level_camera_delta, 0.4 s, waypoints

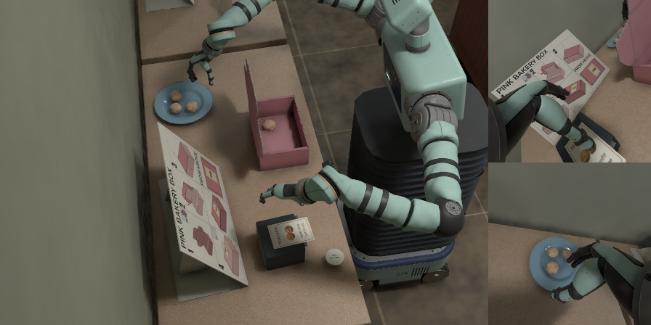R -210 1353 1383, 6 96 -29, -85 20 49, 56, tips 13 5 105, 18 74 105, 3 74 105. L 29 1314 883, -7 97 23, 98 10 -14, 81, tips 13 10 103, 18 -89 104, 3 -90 105. Base. Camera 1496, -4 79 61, 100 6 0

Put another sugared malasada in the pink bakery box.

R453575501494498503501t500500500i500500500 L500500500t500500500
